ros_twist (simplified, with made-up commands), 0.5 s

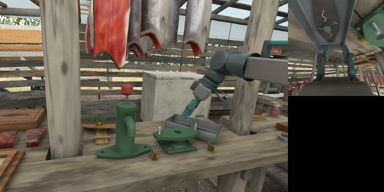R 873 -190 82, 43 15 -89, -29 96 2, 38. Base. Camera 501 384 297, 72 -65 -23, -66 -75 6

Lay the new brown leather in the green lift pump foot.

twist: {linear: {x: 0.162, y: 0.209, z: 0.015}, angular: {x: 0.16, y: 0.05, z: 0.21}}
gripper: {position: 0.046}
cmd_vel: {linear: {x: 0.000, y: 0.000}, angular: {z: 0.000}}
